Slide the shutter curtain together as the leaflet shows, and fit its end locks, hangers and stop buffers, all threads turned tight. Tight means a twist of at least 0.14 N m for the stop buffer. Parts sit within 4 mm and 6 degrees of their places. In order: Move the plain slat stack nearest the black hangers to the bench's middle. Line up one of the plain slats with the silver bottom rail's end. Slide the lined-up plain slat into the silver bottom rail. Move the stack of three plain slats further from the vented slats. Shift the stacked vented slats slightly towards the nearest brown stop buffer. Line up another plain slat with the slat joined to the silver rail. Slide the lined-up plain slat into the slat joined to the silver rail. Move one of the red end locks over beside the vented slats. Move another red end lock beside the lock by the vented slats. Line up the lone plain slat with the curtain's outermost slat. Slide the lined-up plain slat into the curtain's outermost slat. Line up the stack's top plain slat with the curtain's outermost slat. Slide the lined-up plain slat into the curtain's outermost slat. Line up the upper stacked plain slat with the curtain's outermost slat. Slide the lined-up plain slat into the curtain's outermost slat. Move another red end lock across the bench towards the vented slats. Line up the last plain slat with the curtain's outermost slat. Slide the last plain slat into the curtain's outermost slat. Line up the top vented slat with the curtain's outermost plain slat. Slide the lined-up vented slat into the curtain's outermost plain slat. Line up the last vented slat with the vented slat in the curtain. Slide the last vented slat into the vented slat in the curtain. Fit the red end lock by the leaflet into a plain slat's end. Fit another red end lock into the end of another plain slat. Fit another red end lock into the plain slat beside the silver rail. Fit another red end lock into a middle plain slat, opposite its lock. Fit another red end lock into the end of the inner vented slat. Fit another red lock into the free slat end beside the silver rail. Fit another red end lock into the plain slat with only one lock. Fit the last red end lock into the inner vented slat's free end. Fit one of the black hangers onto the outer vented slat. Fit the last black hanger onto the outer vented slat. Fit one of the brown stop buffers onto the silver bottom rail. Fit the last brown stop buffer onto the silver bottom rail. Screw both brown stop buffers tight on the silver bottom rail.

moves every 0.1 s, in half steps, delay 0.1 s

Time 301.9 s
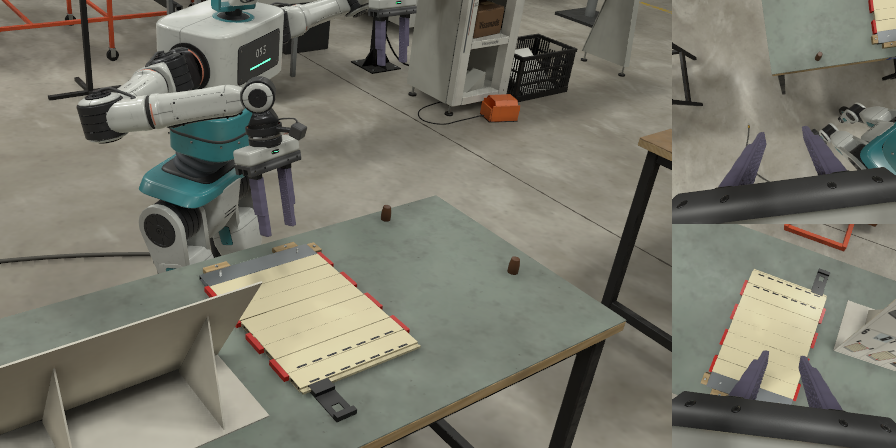C531 R482702583518597482428500430054e397655599 L553675764509598485417500445065e528651833

R502500501 B459502451
B472501466
L504502500 B487500483
R507502499 B502500493
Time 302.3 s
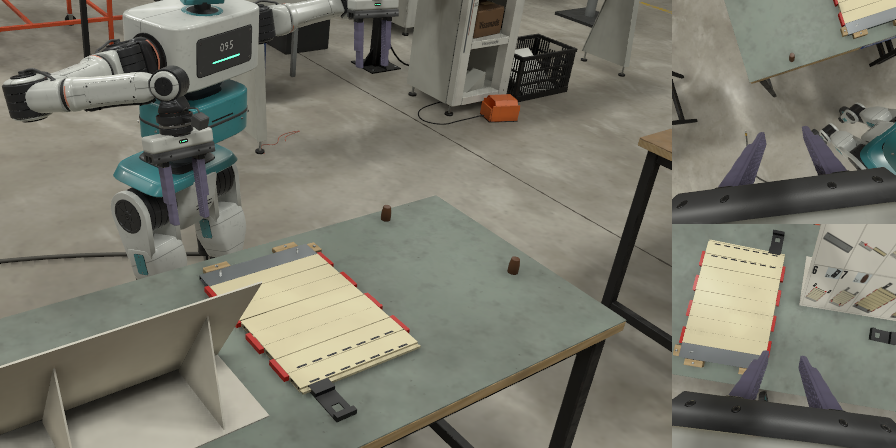C531 R441702587516596479418501442054e359655617 L539674755507598484409500459065e526651826

R509502500 L504502500 B515500492
L503502499 B527500483
B538499474
R497504497 B547499467
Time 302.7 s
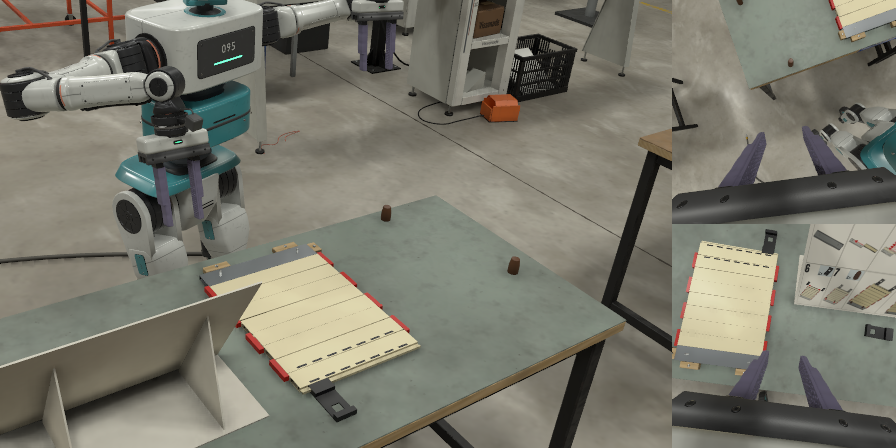C531 R443702583515596478417500445054e362655614 L545674749507598483408500461065e533651820

B554498462
B560497458
L501500498 B563497456
L501500496 B564498455
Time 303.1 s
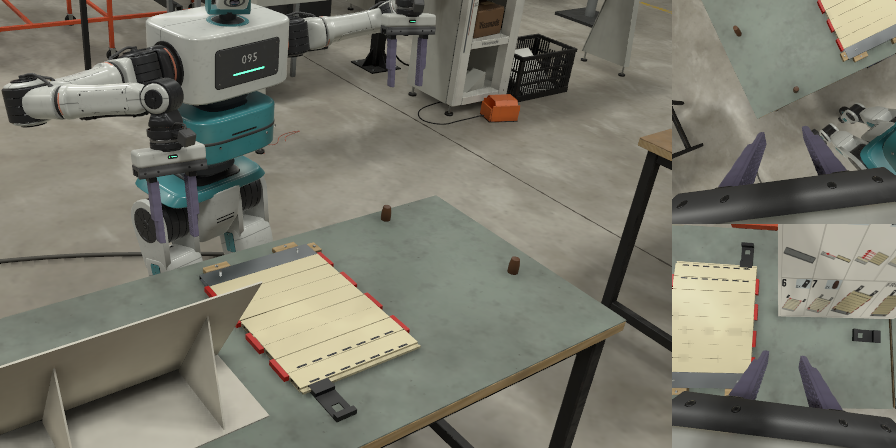C531 R442702564512597477410500456054e366655605 L565675715505598483404500473065e566651783

B562498456
B558498459
B551498464
B543498471
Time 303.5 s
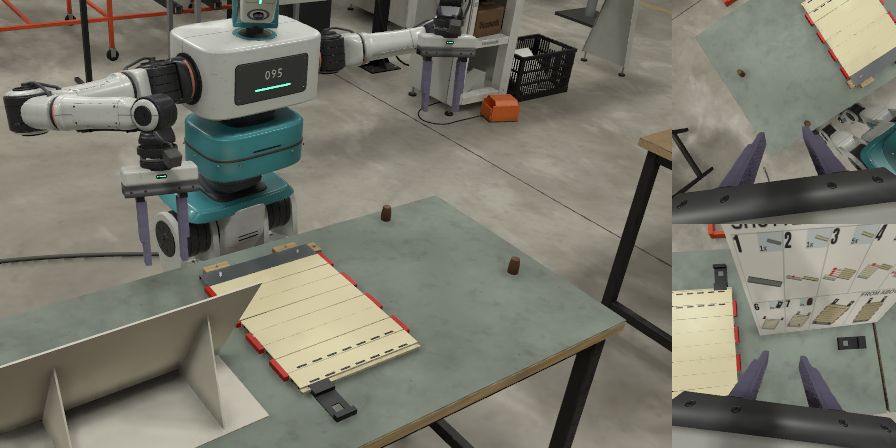C531 R439702545509597476405500468054e369655596 L581675678502598483401500486065e590651747

B532499478
R500498502 B521500485
R502496502 L497498506
hold
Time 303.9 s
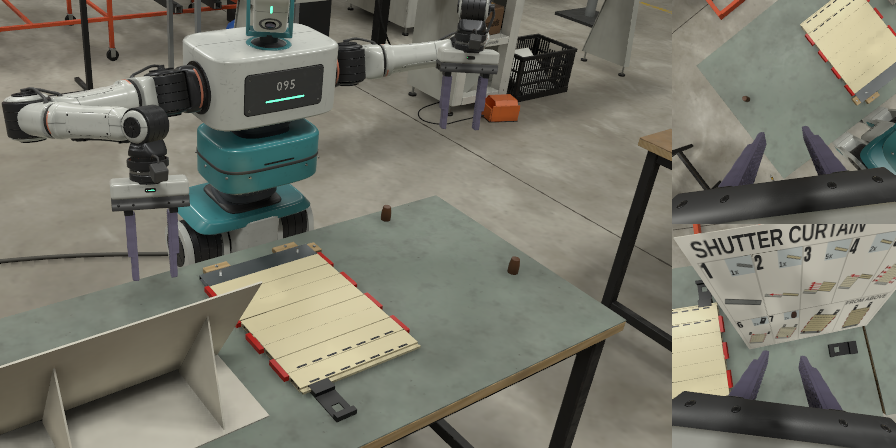C531 R437703536507597475404500474054e370655592 L587675661501599483400500492065e598651733

hold
hold
R500502498 L502502498
hold
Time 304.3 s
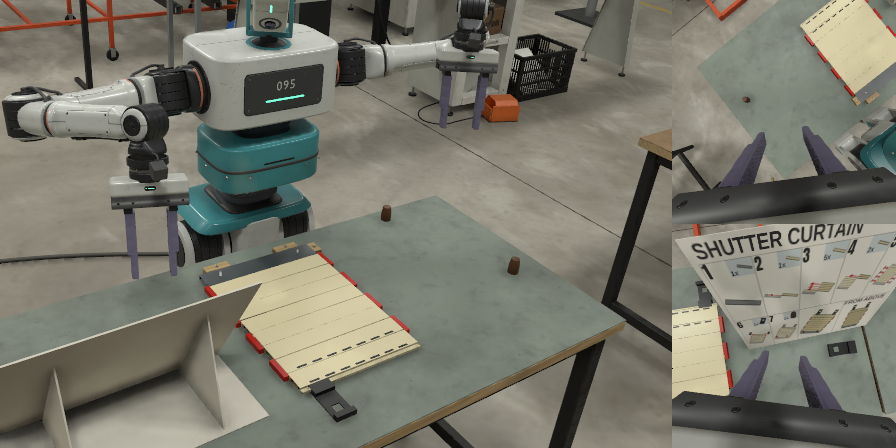C531 R437702537507597475404500474054e370655592 L586674662501598482400500492065e598651734

hold
hold
hold
R486508493502530500516
R471516488504562500500
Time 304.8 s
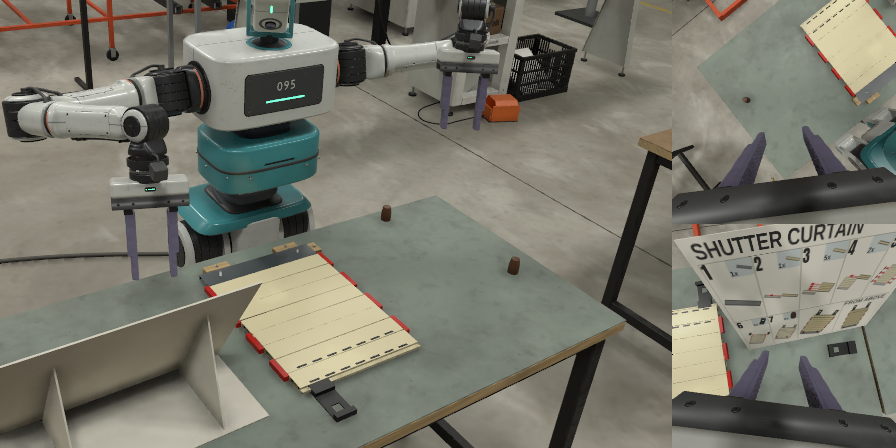C531 R437702536506597475403500476054e371655592 L586675662501598482400500492065e598652734

R461524483506580500500
R457526481506590500500
R455528483504600498500
R455528483504604498500
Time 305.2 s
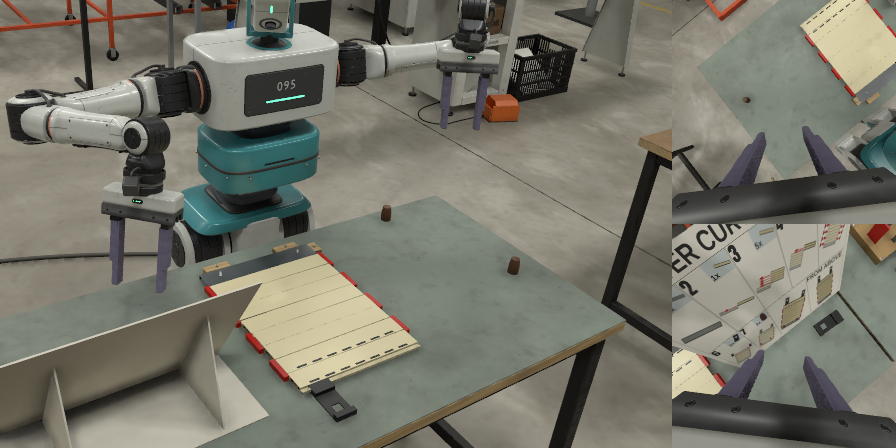C531 R428708533492598480408500538070e374655589 L586675662501598482400500492065e598652734

R455528483504606496500e517496487
R455528483504606494500e513496491
R457528483500606494500e511502491
R459530483500606494500e511504491
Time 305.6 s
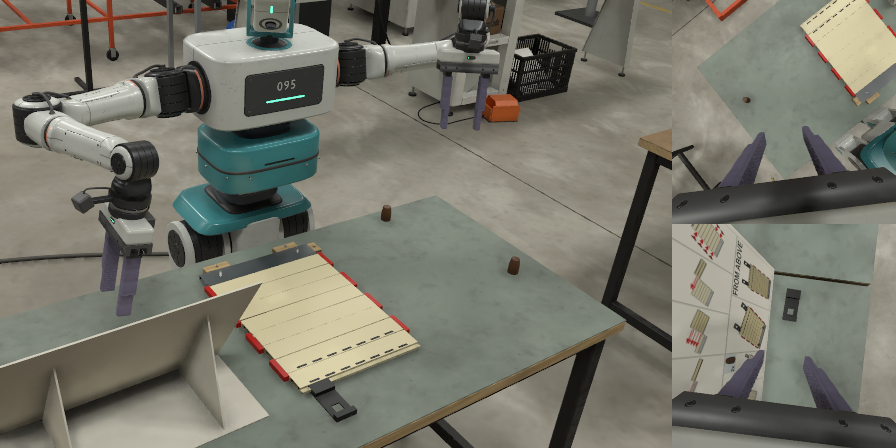C531 R418714529484599494464500593070e377655586 L586675662501598482400500492065e598651734

R459528481498604494500
R461528481498604494500
R461528479496606496500
R461528479496606496500
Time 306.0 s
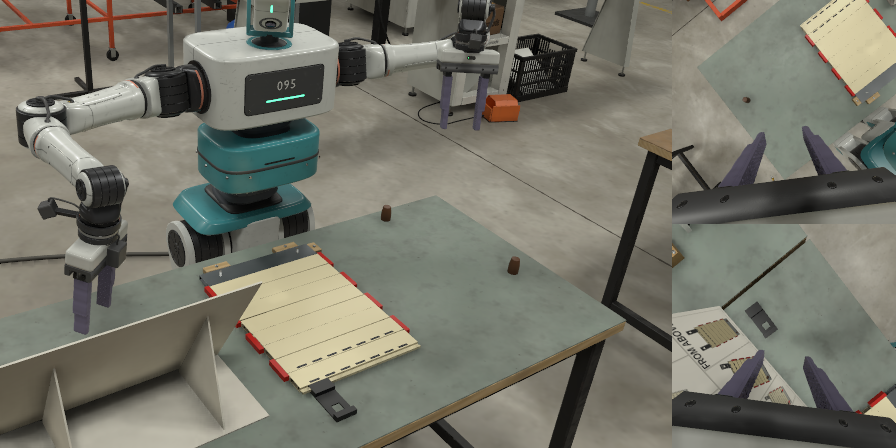C531 R410720525489599506542499591070e379656585 L586675662501598482400500492065e598651734

R461530479494606496500
R462530477492606497500
R462528475492604497500
R460528475492604499500
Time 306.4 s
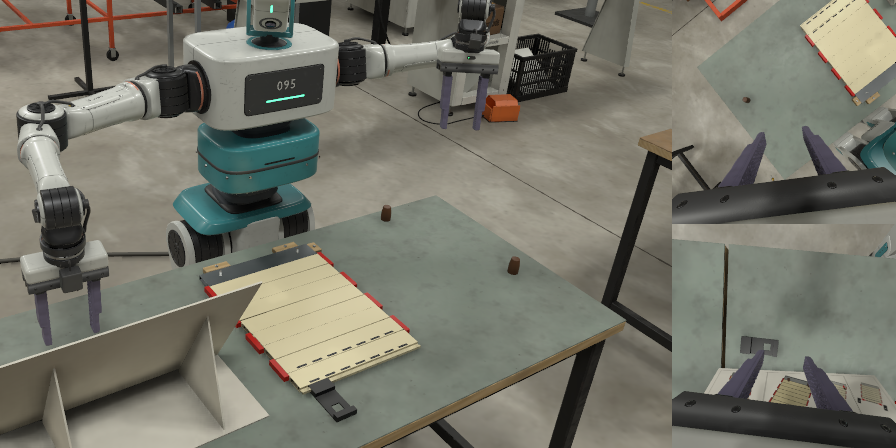C531 R401727520498600508595500532070e378659586 L586675662501598482400500492065e598651734

R460528475494606502500
R460528475494606502500e498500502 Le500502500
R460528475494604504500
R460528475494600504500
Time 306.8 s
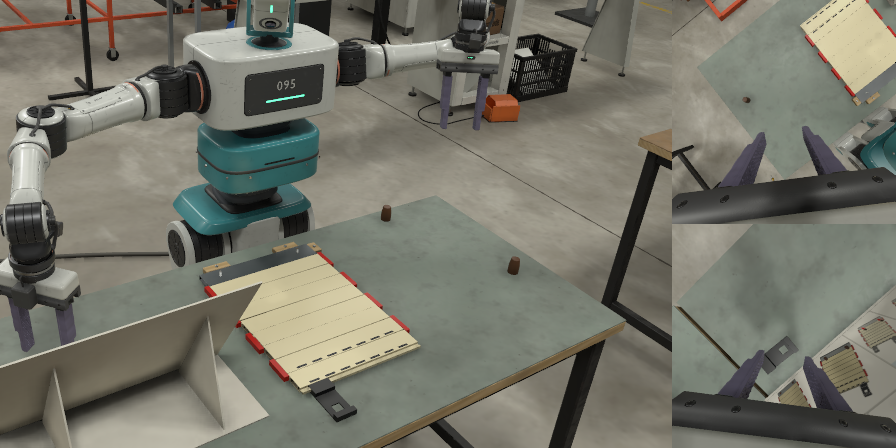C531 R392733514502600504589500454070e377659586 L586675662501598482400500492065e598652734

R469534482496578504500
R479536486496554504500
R488524493498528502500
hold
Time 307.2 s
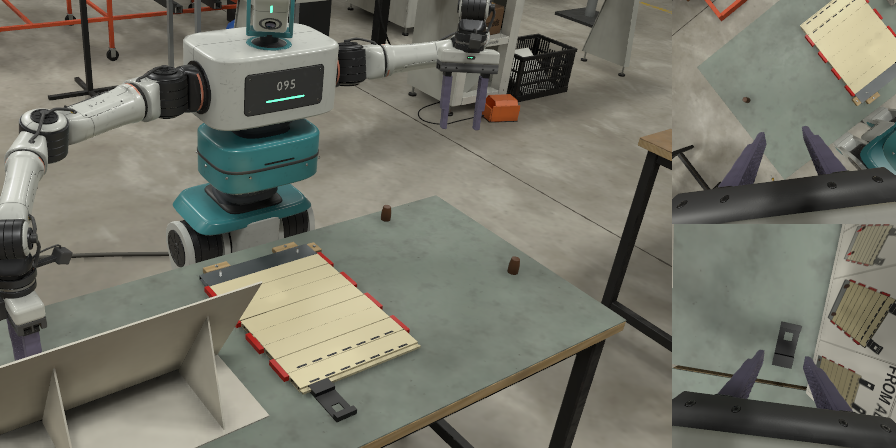C531 R386740511500600500554500416070e379662585 L586675662501598482400500492065e598651734

hold
R500500500
R500504498
R500526496
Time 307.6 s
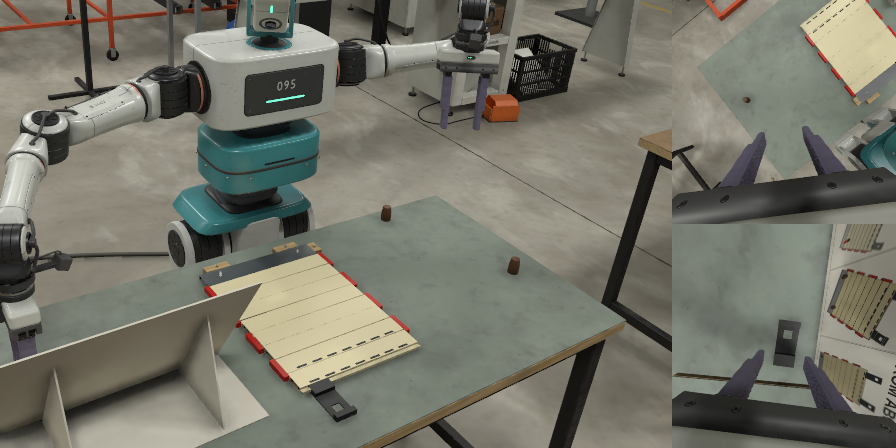C531 R386741511500600500553500415070e379662585 L586675662501598482400500492065e598651734

R500546494
R500552496500498502500
R498546498
R498526500
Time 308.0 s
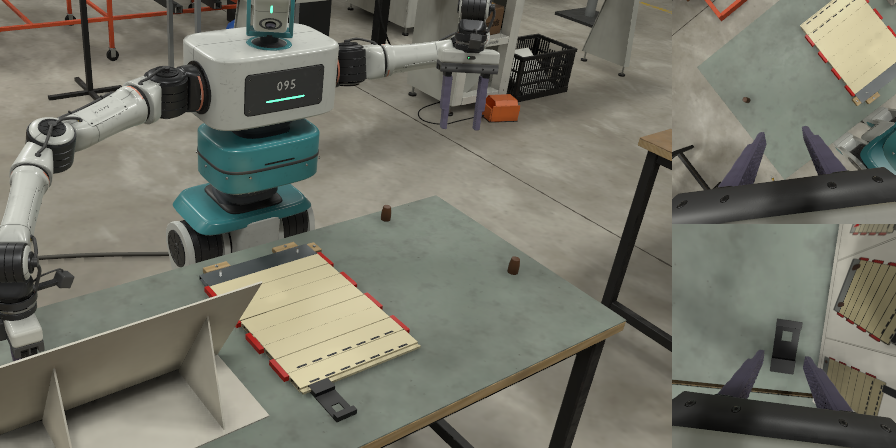C531 R386751510500600500554500416070e382665583 L586675662501598482400500492065e598651734

R500508500
hold
hold
R500500500500500500470
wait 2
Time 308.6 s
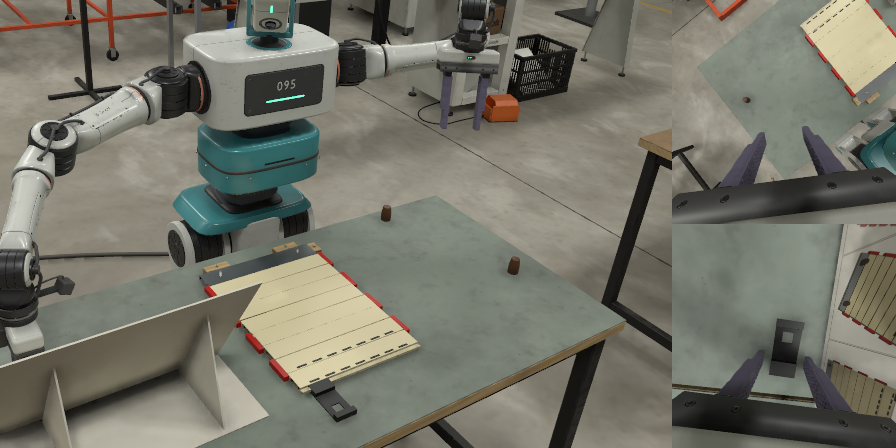C531 R386752510499600500554500416070e382666583 L586675662501598482400500492065e598651734

hold
hold
hold
R500494500
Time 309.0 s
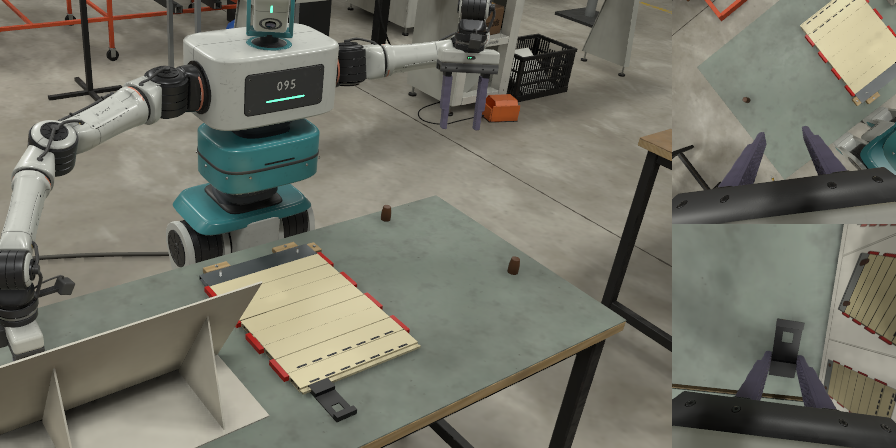C531 R386752510499600500554500416044e382666583 L586675662501598482400500492065e598651734

R500472500500500500495
R500446500
R500428500
R500424500
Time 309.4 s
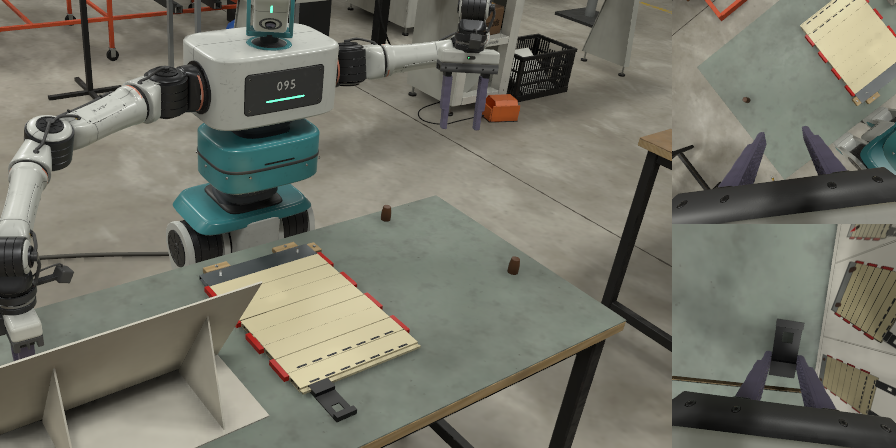C531 R386742510500600500554500416044e380662584 L586675662501598482400500492065e598651734

R500434500
R500450500
R500474502
hold
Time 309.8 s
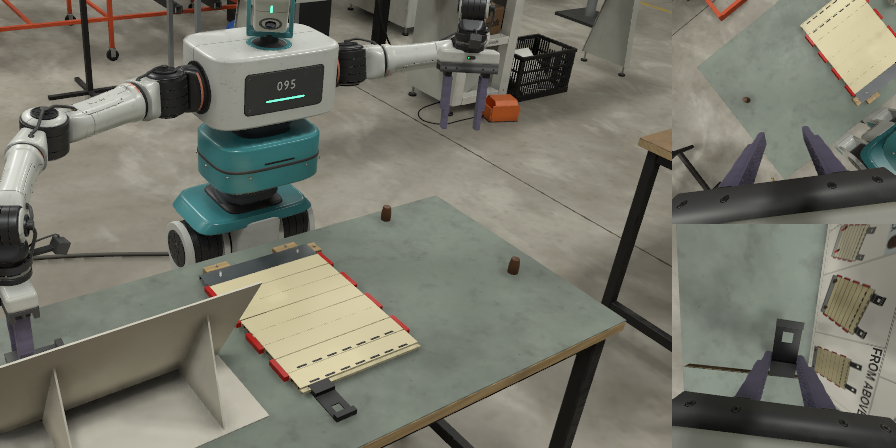C531 R386731510500600500554500416044e379659585 L586675662501598482400500492065e598651734

hold
hold
R515488511500472498500
R530474526500444498500
R538466535502428498500
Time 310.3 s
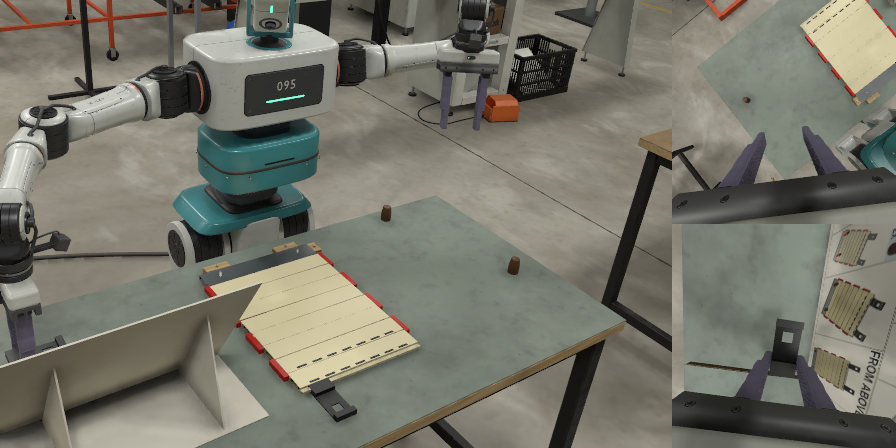C531 R388729512500600500565500424044e376659587 L586675662501598482400500492065e598651734

R539464541504418498500
R545462543506410498500
R549458546506404498500
R549456548506402498500e491488509
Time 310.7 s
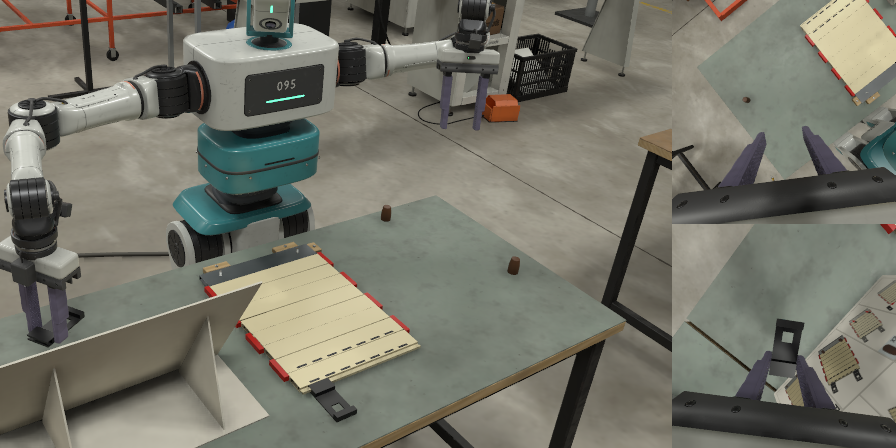C531 R397721521500600502598501478044e372658590 L586675662501598482400500492065e598651734

R549456548506402498500e495486508
R549458548506400500500
R547458548506400500500
R547456546506402502500
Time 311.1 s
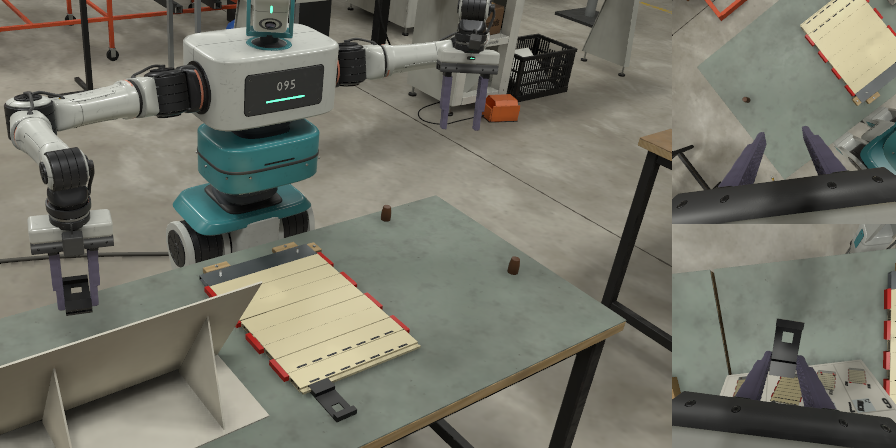C531 R408711531496600504586501552044e371656591 L586675662501598482400500492065e598652734

R549456546504402502500
R549458546504400502500
R549458544504400502500
R549456544502402504500
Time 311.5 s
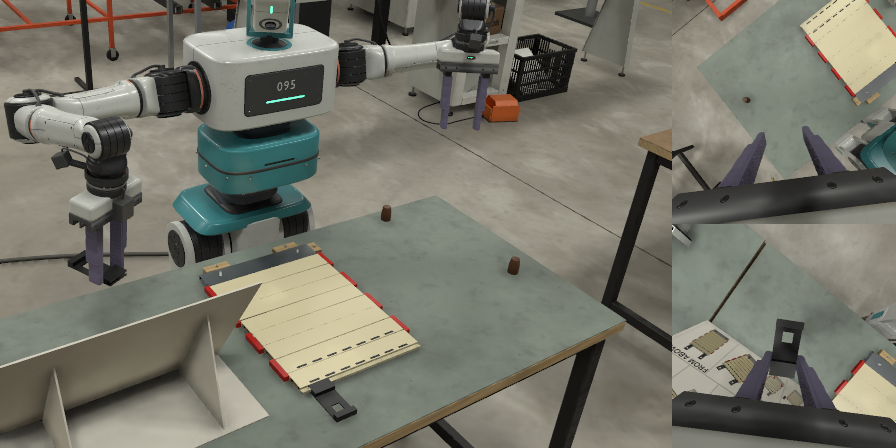C531 R418702541492600502527501596044e372654590 L586675662501598482400500492065e598652734

R549456544502402504500e511484493
R549458542502400504500e513478493
R549458542500400504500
R549456542498402502500
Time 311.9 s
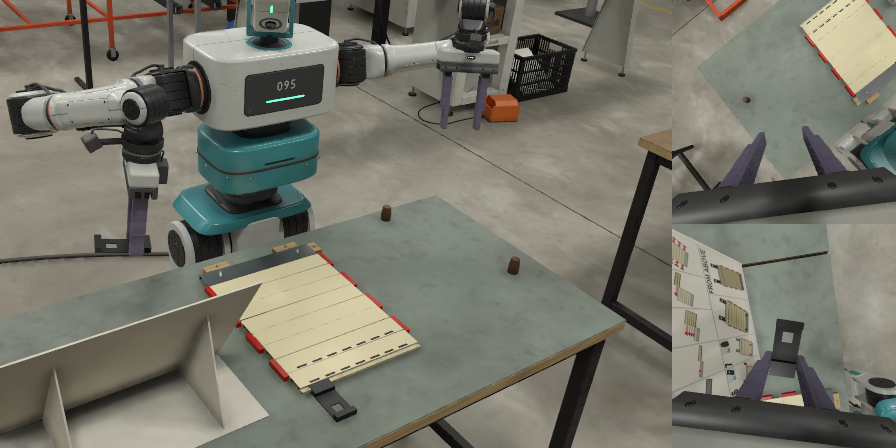C531 R429692550489599494453500588044e375650589 L586675662501598482400500492065e598652734

R551456544500402502500
R553456544500402502500
R553458542498402502500
R547462538496412502500e512480495
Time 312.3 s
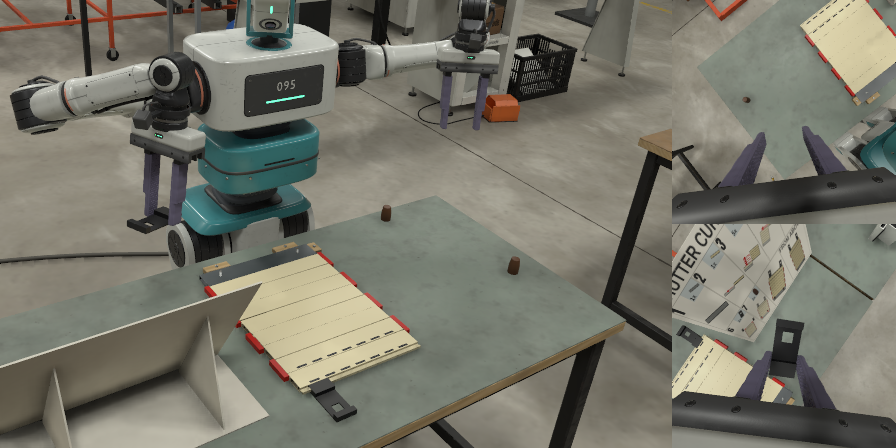C531 R440683560495599486405500533044e378647587 L586675662501598482400500492065e598652734

R542468535498422500500
R538472531500432500500
R532476526498442500500
R519484515498466500500
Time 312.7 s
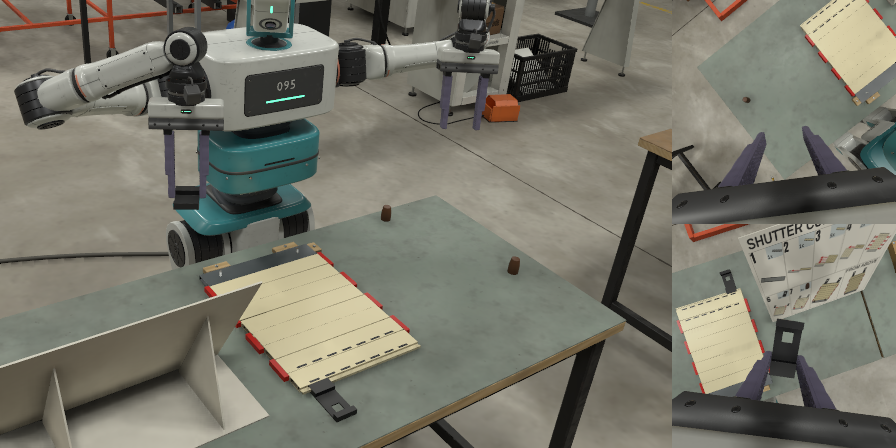C531 R449676567504599484403500476044e381644586 L586675662501598482400500492065e598652734

R506494504500488498500
hold
hold
hold
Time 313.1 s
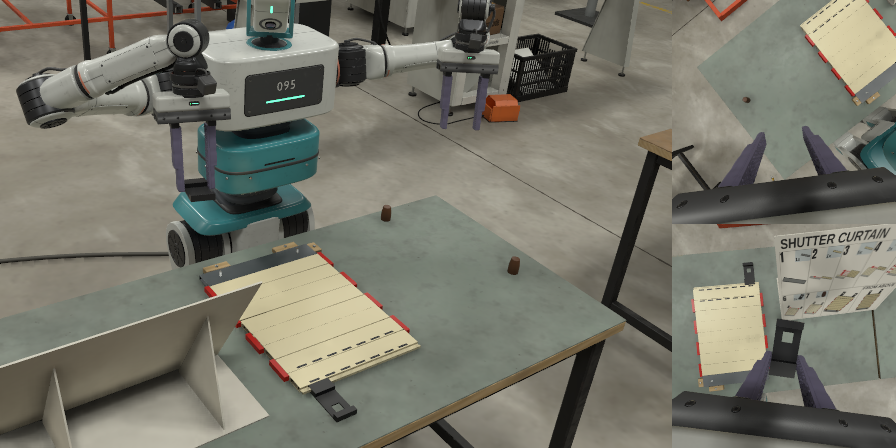C531 R451674568506598484406500466044e381644586 L586675662501598482400500492065e598652734

B499500506
B498500516
B496500528
L502500502 B494500539
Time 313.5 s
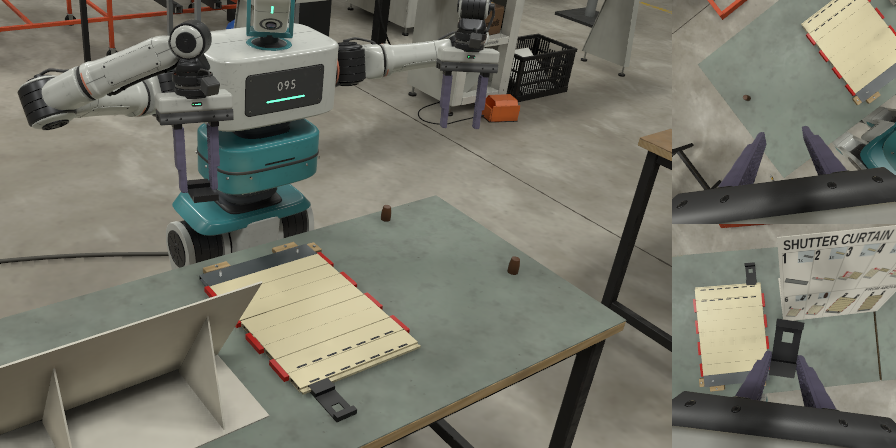C531 R454674568507599484407501463044e385644583 L587675666502598483401500489065e595652740

R502500502 B493500549
B492499557
R502500500 L500500502 B492499564
B491499570
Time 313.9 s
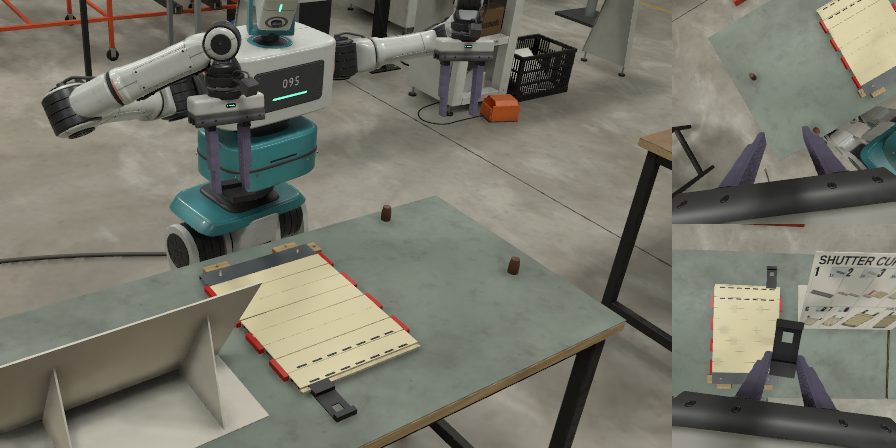C531 R472674571509599485414500449044e403644573 L588675688504598483404500473065e583652764

B490500574
B489500577
L499500502 B489499578
B490499576
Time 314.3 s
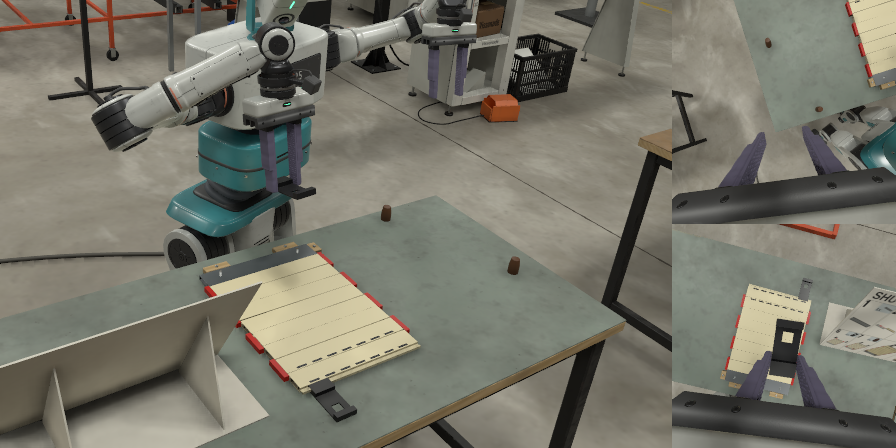C531 R497674579512599488428500431044e430644565 L583675720508598484412500452065e560652793

B491499573
B491499568
B491500562
B493500554
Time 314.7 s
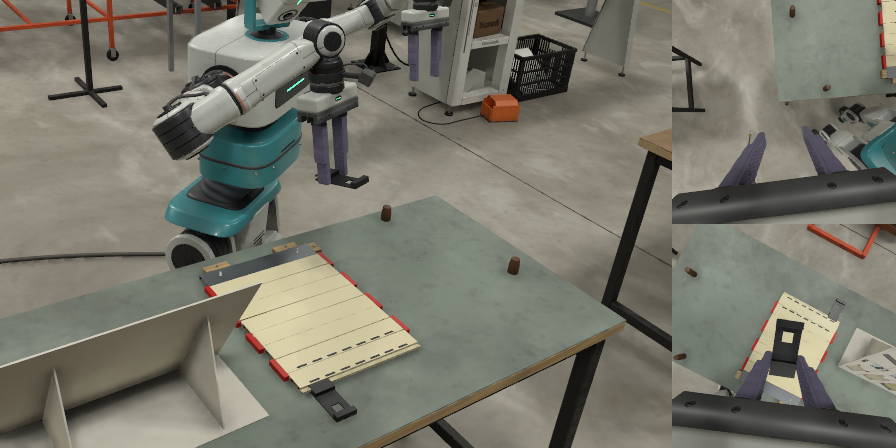C531 R518674591514599491444500417044e455644564 L571675747511598486425500434065e534652814

B494500545
L503500497 B495500535
R499500499 B497500525
B498500513
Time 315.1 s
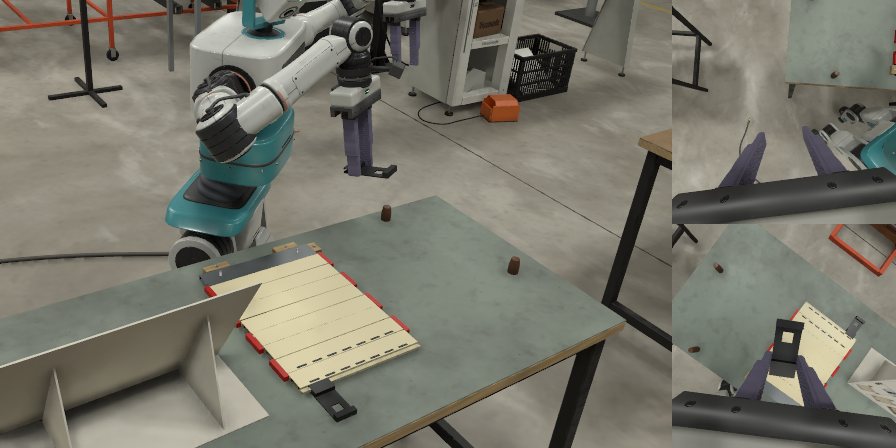C531 R529674601515599492455500411044e468644565 L562675762513598488434500425065e519652823

R500500497 L502500496
L500500497
R499500498
hold
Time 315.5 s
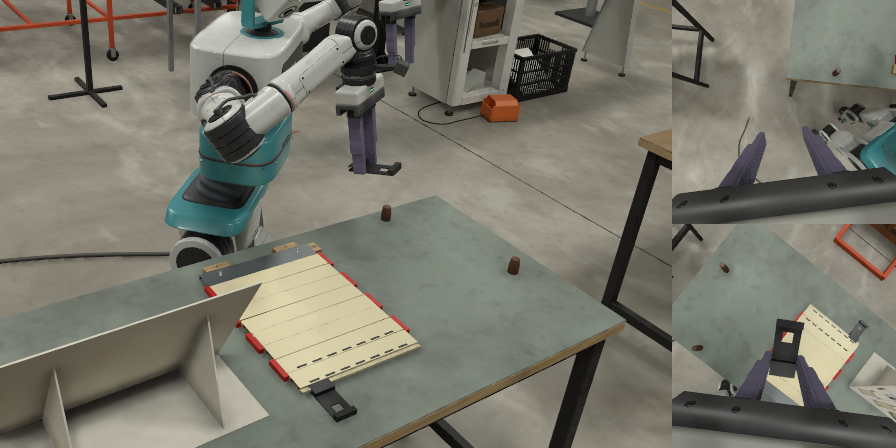C531 R530674602516598493457500410044e468644565 L561675763513598488435500424065e519652823

hold
R520528480501506502500
R541558459501514504500
R555580444502520506500
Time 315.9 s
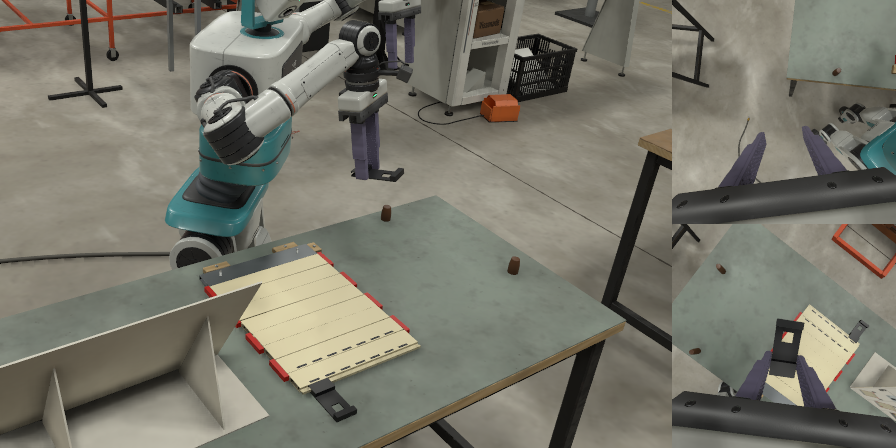C531 R534680598513599493452500412044e469646565 L561675764513598488435500424065e519652823

R561590439502522506500
R564594436504524505500
R567596436503524503500
R568596435503522503500e536514508
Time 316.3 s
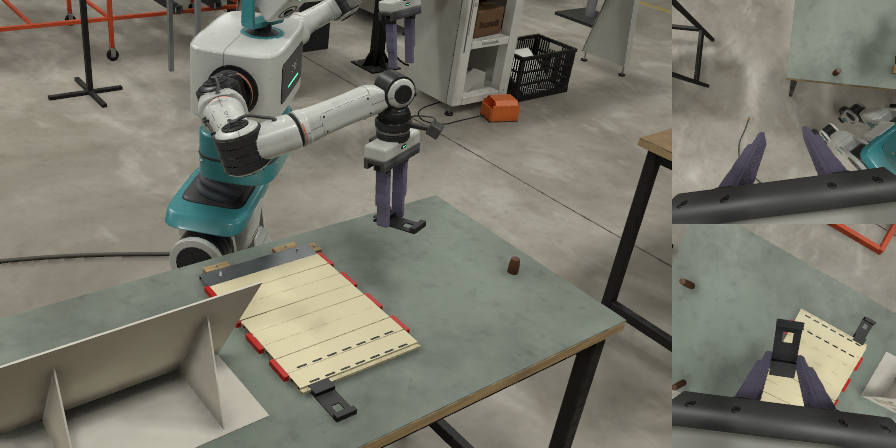C531 R548701584507600494437500422044e474652565 L561675764513598488435500424065e519652823

R567596434504522505500
R567594434503524503500
R567596436504524502500
R565594438504522502500
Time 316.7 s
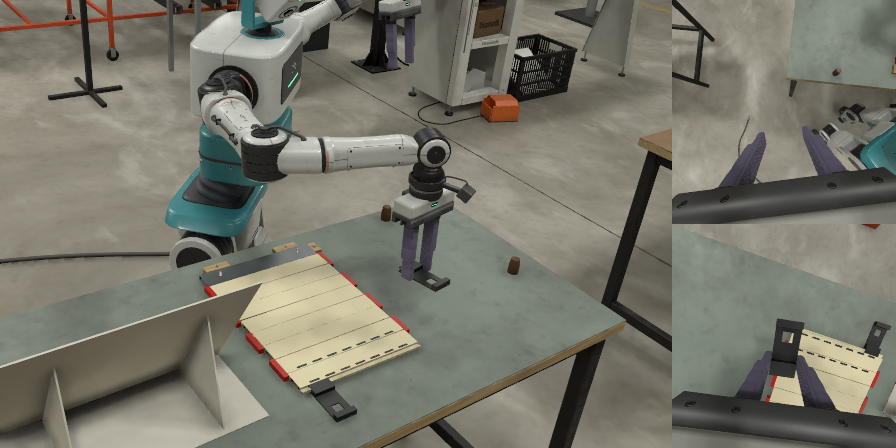C531 R560719572502600497426499432044e482654567 L561675764513598488435500424065e519652823

R562594440504522502500
R548588455501516502500
R532580472500510500500
R515566487
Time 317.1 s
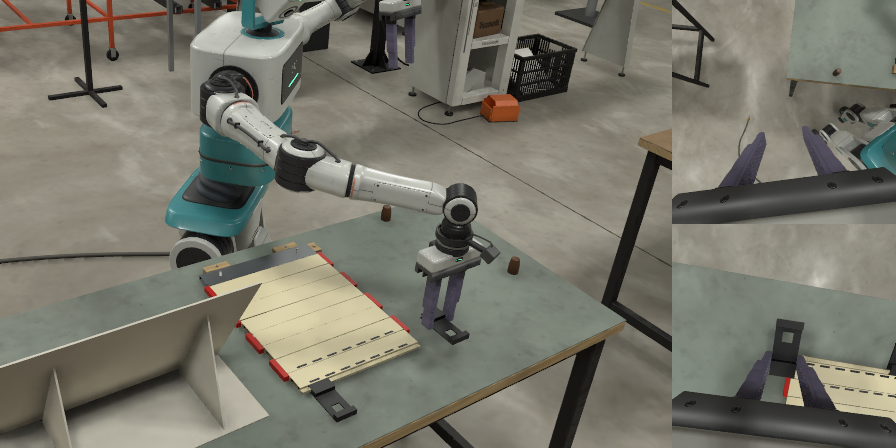C531 R572741560499600501417500444044e500664577 L561675764513598488435500424065e519652823

R506554495499502498500
R504546499
R503540500
R501524502
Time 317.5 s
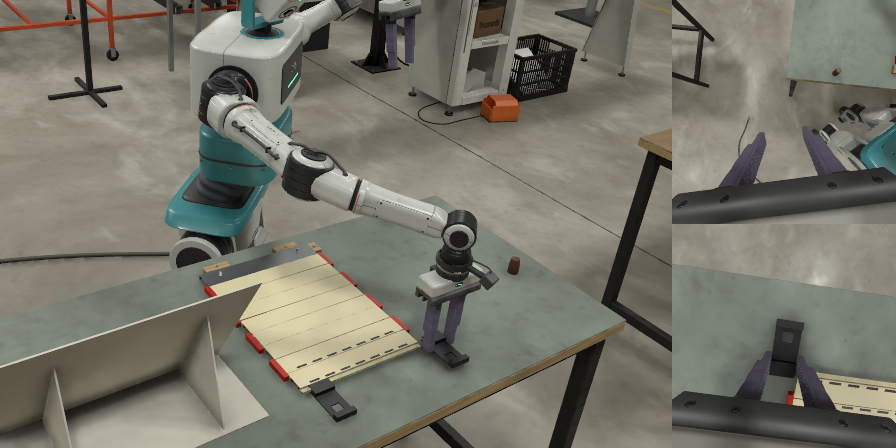C531 R573751560499600500417500444044e502669579 L561675764513598488435500424065e519652823

hold
hold
R496502495
R492502491
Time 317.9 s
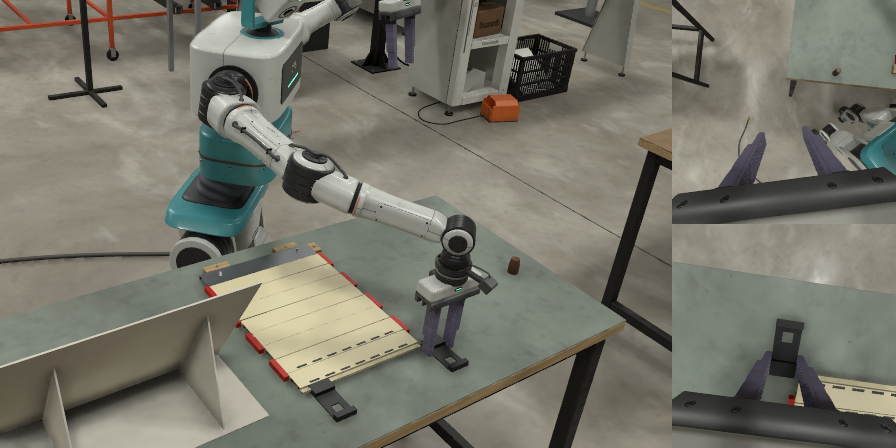C531 R573752560500600500417500444044e502670579 L561675764513598488435500424065e519652823

R489502488
R488502489
R481502487
R474502483
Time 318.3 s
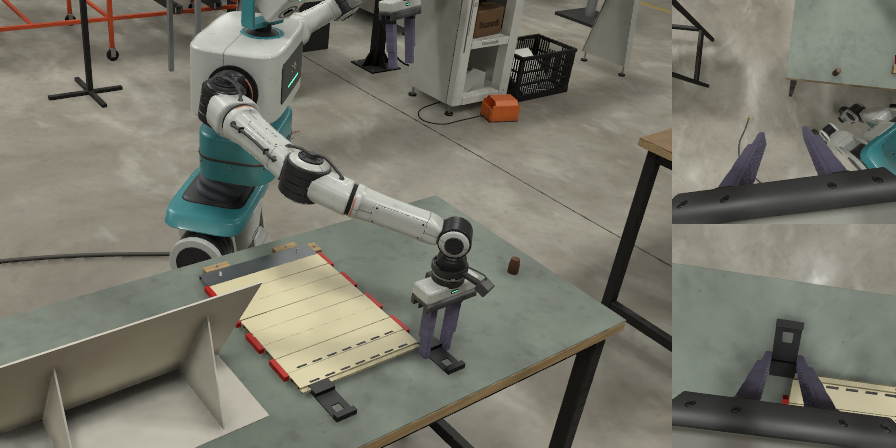C531 R570752557500600500417500444044e499669577 L561675764513598488435500424065e519652823

R473502481
R473502481
R474502483
R474502483
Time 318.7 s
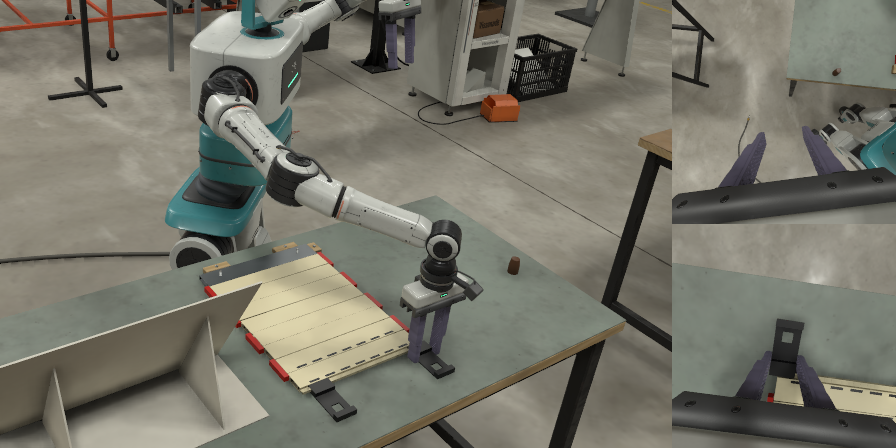C531 R564752553500600500417500444044e493669573 L561675764513598488435500424065e519652823

R473502481
R474502483
R485502489
hold
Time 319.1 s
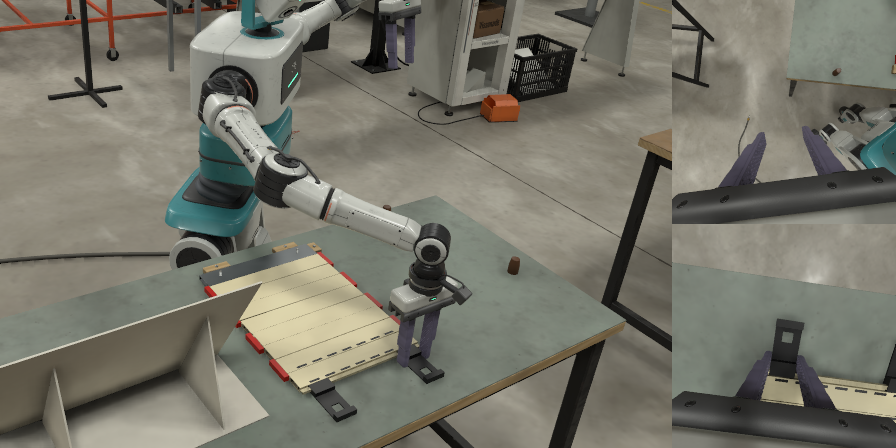C531 R559752550500600500417500444044e489668571 L561675764513598488435500424065e519652823

R500502500
hold
R501502502500498500510
R500502500500498500509
hold
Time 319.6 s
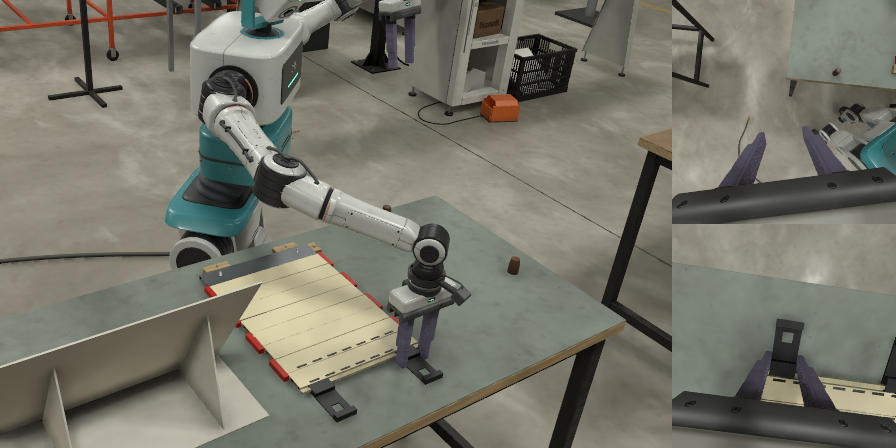C531 R559752550500600500417500444044e489668571 L561675764513598488435500424065e519652823

hold
R501498502
R501488502
R500472500
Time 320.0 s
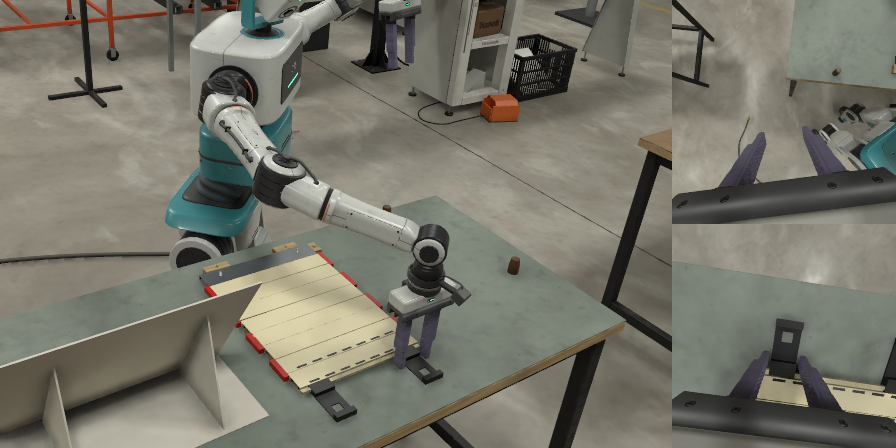C531 R559752550500600500417500444053e488668570 L561675764513598488435500424065e519652823

R500444500
R500426503
R495458510500502500500
R491504514
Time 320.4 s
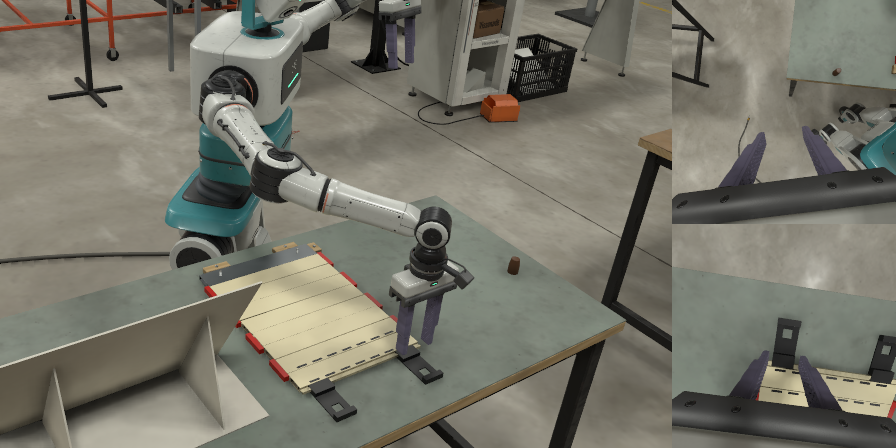C531 R559740551500600500417500444053e486664569 L561675764513598488435500424065e519652823

R492520509
hold
hold
hold
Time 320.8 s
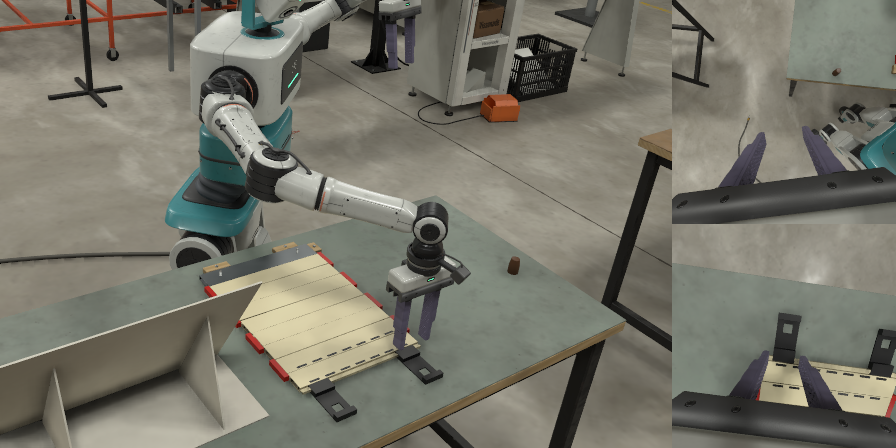C531 R557742552500600500417500444053e485664568 L561675764513598488435500424065e519652823

R500500500500500500463
hold
hold
hold
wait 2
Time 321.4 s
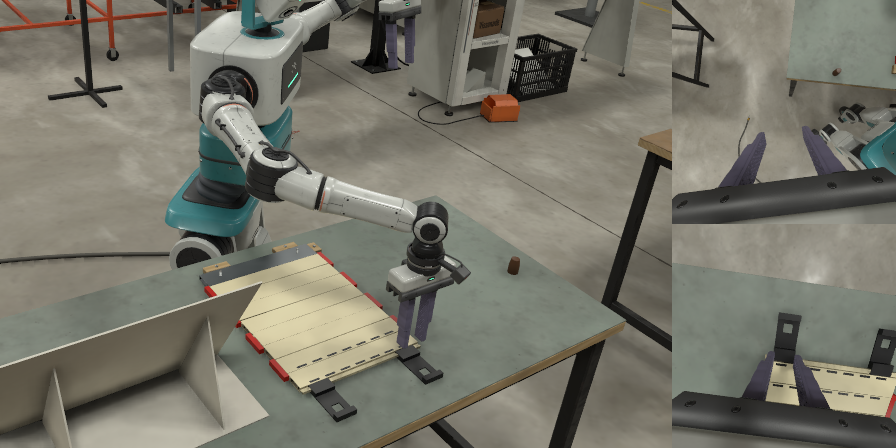C531 R557742552500600500417500444016e485664568 L561675764513598488435500424065e519652823

hold
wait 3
R500518500
R500536500
R500538500
